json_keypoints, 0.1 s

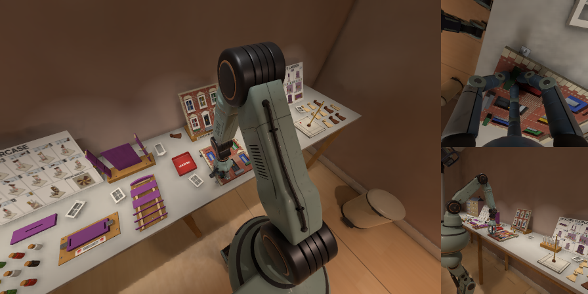R 365 -32 34, -7 -2 -100, 100 -4 -7, 15, tips 0 -17 147, 10 7 146, -15 8 145. Base. Camera 35 173 745, 55 -31 -78, -49 -87 0
{"arm": {"points": [373.2, -28.7, 153.6, 347.4, -30.8, 35.1, 382.7, -32.3, 32.8], "thumb": [0.0, -17.4, 146.6], "index": [10.4, 6.9, 145.8], "middle": [-15.0, 8.5, 145.4]}, "base": [0.0, 0.0, 0.000]}

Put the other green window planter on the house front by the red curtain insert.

{"arm": {"points": [373.2, -28.8, 151.9, 348.4, -31.0, 33.3, 382.0, -32.4, 31.1], "thumb": [0.0, -16.9, 146.1], "index": [10.9, 6.8, 145.7], "middle": [-15.5, 8.4, 145.4]}, "base": [0.1, -0.2, 0.000]}
